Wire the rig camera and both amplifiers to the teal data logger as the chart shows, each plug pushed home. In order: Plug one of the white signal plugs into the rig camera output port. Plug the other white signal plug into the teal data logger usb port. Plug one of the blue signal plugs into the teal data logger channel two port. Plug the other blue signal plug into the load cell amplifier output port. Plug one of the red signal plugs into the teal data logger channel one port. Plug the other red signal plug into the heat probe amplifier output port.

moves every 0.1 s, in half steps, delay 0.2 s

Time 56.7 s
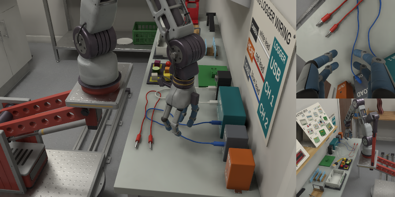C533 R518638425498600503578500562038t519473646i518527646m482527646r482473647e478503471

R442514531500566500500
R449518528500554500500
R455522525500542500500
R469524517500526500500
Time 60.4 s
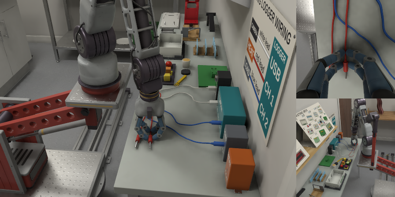C533 R499656436500600504600500498000t519492647i518508648m482513647r482486647e478506464

Rt500505498i500493497m500496499r500504499
Rt500509495i500487494m500489496r500511496
Rt500514493i500480490m500483493r500518493
Rt500515492i500479489m500482492r500518492
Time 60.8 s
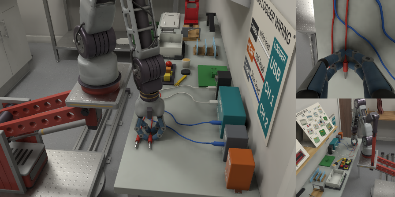C533 R499656436500600505600500498000t519493648i518507648m482513647r482486647e478506464

Rt500514493r500517493
hold
hold
R499488502
R502470504499496502500
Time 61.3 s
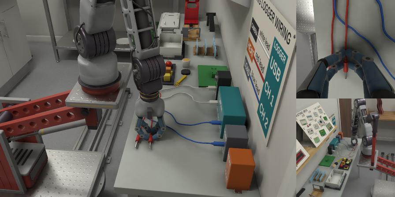C533 R499656436501600505600500498000t519495647i518506648m482512646r482488646e478506464

R517448510500480500500
R531434518500458500500
R547438530502438501500
R558452539502424501500
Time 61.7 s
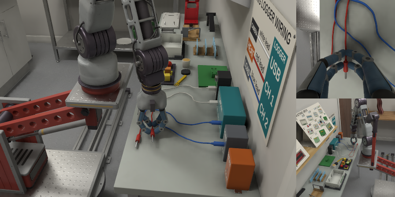C533 R502647438500600504599500513000t519495647i518506648m482512646r482488646e474502473

R567470540502418501500
R567484540502418501500
R568498538502418501500
R565504539500420500500
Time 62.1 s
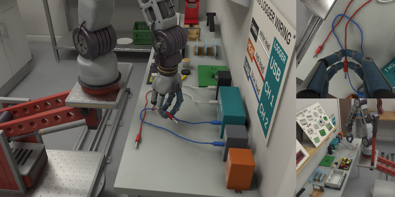C533 R516639447496600504575501566000t519495647i518506647m482512646r482488646e477500481

R566512534500428500500
R562518529503438499500
R557526522503450499500
R549526515500460500500
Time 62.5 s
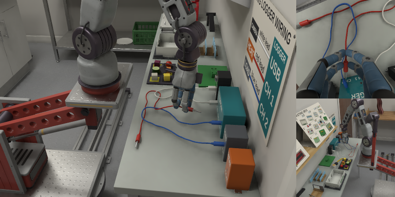C533 R528641453494600501535501594000t519495647i518506647m482512646r482488646e483502483

R534524509500478500500
R521520503501492498500
R511512502
R504504500
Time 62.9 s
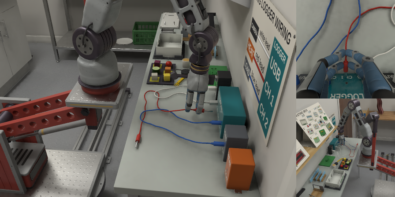C533 R538647456494600501511500599000t519495647i518506647m482512646r482488646e494506482

hold
hold
hold
hold
hold
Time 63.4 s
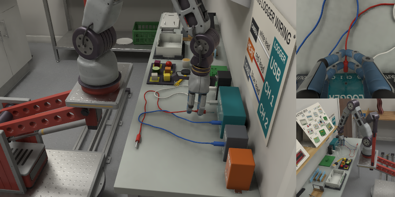C533 R538647456494600501511500599000t519495647i518506647m482512646r482488646e495507481

R503500499t499521489i500470482m500472486r500527486
R505500499498500499500t499530480i500458468m500460473r500539474
R507500500499498497500t500532478i500456465m500458470r500542471
R507500500m500458470
R508502498499498497500
R507502500
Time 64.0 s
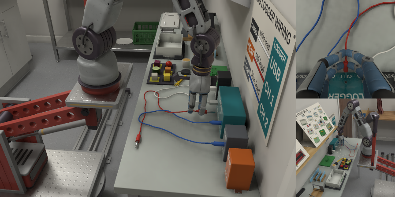C533 R540647456495600501511500599000t519496647i518506647m482511646r482489646e495507481

R507502500
R510500499
R510500499
R510500499
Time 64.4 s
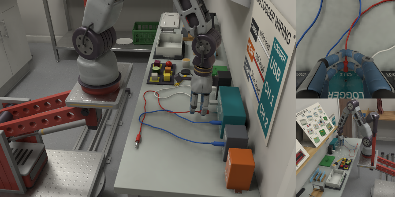C533 R541648455496600500510500600000t519496647i518506647m482511646r482489646e496507481

R511500497
R513500498
R512500500
R512500500
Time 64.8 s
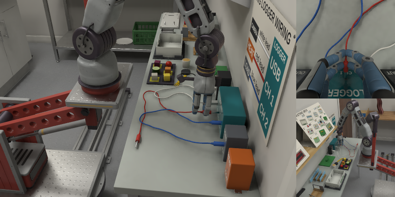C533 R544647455496600500510500599000t519496647i518506647m482511646r482489646e497508481

R510500499
R513500498
R515500497
R517500499
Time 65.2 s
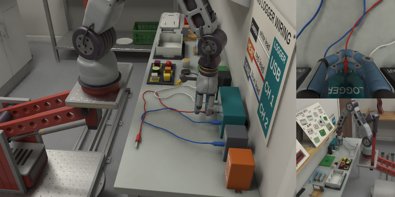C533 R545647455496600500510500599000t519496647i518506647m482511646r482489646e498509481

R515500497
R515500497
R518502497
R521502496
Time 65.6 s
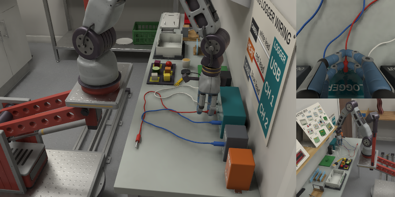C533 R547647455495600501510500599000t519496647i518506647m482511646r482489646e499509481

R523500497499498497500
R525500496
R525502496
R517502499
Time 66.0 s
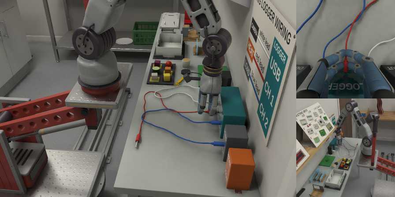C533 R549647455496600501510500600000t519496647i518506647m482511646r482489646e500510481

R515502497
R515502497
R518502497
R521502496
